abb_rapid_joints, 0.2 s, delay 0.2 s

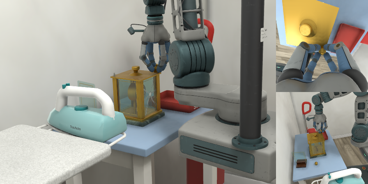R joints -9 38 2 113 0 65 83, 503 -129 195, -1 0 -100, -38 -92 0, 21, tips 0 -19 158, 20 0 158, 0 21 158, -19 0 158. Torso joints 554. Base. Camera -613 1124 560, 67 -69 -26, -72 -69 -4
MoveAbsJ [-9.1,38.4,2.3,113.0,-0.2,65.1,83.4], vmax, fine, tool0;
g_MoveTo 20.9;
Set_thumb [0.0,-19.1,157.5];
Set_index [20.3,0.0,158.2];
Set_middle [0.0,20.8,157.7];
Set_ring [-19.2,0.0,158.3];
Set_torso [553.8];
Set_base [0.0,0.0,0.0];

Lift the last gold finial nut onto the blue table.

MoveAbsJ [-3.8,30.4,0.5,115.0,0.5,64.8,43.3], vmax, fine, tool0;
g_MoveTo 4.9;
Set_thumb [0.0,-9.1,152.1];
Set_index [1.3,0.0,148.5];
Set_middle [0.0,2.5,149.0];
Set_ring [-3.1,0.0,149.1];
